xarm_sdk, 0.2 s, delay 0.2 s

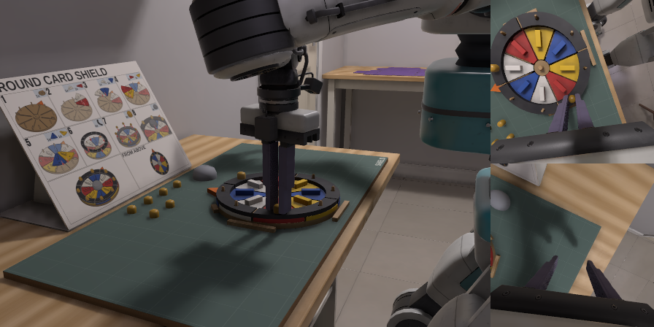R 539 -291 104, -1 0 -100, 27 -96 0, 71. L 346 163 54, 0 0 -100, -97 25 -1, 16. Base. Camera 66 874 359, 42 -86 -29, -90 -43 -2
right.set_servo_cartesian([539.2, -291.1, 104.3, 180.0, 0.3, 15.8])
right.set_gripper_position(475)
left.set_servo_cartesian([346.4, 162.8, 53.8, -179.7, -0.2, -104.3])
left.set_gripper_position(108)
base.move(0.0, 0.0, 0.0)

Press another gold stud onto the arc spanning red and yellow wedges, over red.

right.set_servo_cartesian([539.4, -291.0, 103.9, 180.0, 0.4, 15.8])
left.set_servo_cartesian([346.3, 162.8, 53.8, -179.6, -0.2, -104.2])
left.set_gripper_position(181)
